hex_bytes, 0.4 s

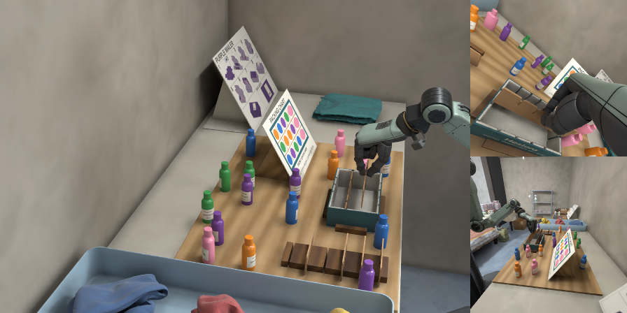R 351 772 1404, -5 98 17, -91 -11 41, 0, tips 20 48 148, 23 64 150, 8 54 76, -13 52 67. Base. Camera 908, 0 46 89, 100 0 0

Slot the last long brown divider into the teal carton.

80B7F8851800800800FFF800800800800800800800800800800800800800800800
